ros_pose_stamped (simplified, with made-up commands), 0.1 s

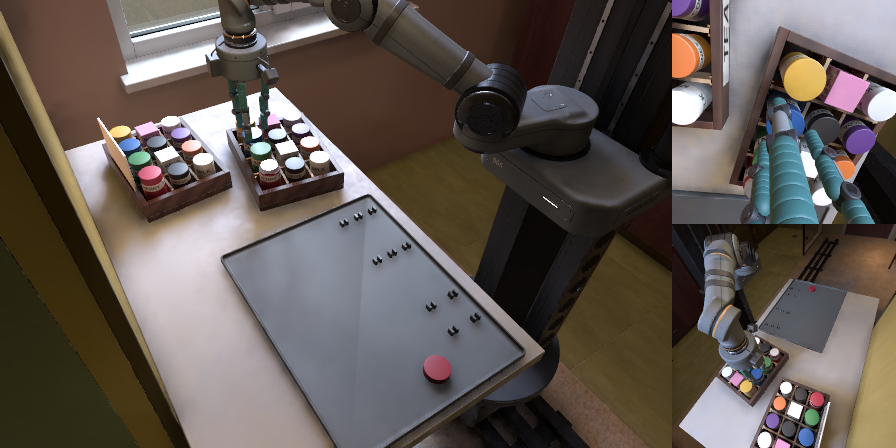R 494 -437 111, 0 0 -100, -58 -81 0, 47. Camera 853 464 779, -38 -58 -72, -84 53 2
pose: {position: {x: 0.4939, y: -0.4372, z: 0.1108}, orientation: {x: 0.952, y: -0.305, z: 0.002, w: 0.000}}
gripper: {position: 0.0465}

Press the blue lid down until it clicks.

pose: {position: {x: 0.4938, y: -0.4373, z: 0.1108}, orientation: {x: 0.952, y: -0.305, z: 0.001, w: 0.000}}
gripper: {position: 0.0204}
